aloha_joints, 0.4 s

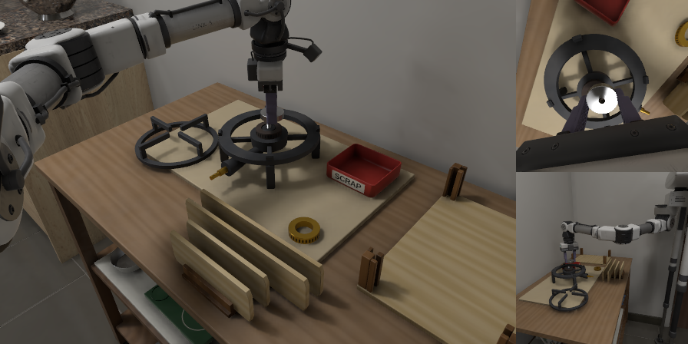R joints -56 83 83 76 -81 -95 -150, 819 198 903, 0 0 -100, -74 -67 0, 46. Torso joints 663. Base. Camera 242 -353 1329, 56 59 -59, 70 -71 -5
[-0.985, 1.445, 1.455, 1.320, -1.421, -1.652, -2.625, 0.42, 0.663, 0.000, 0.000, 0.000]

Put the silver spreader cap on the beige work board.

[-0.977, 1.443, 1.484, 1.522, -1.443, -1.656, -2.534, 0.33, 0.663, 0.000, 0.000, 0.000]
